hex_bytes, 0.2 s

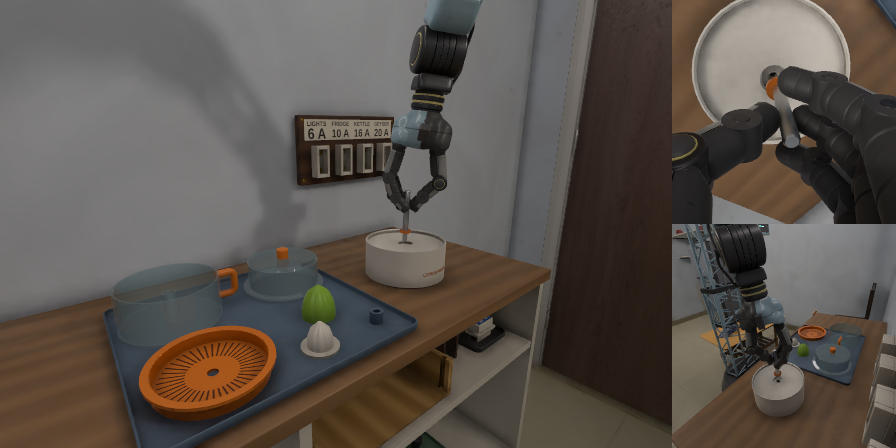R 147 137 708, -14 99 4, -96 -15 24, 7, tips 0 -15 175, 30 4 176, 0 15 179, -30 5 176. Camera 1100, 0 25 97, 100 1 0

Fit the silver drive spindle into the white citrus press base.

8027F583A800800800FFF800800800800800800800800800800800800
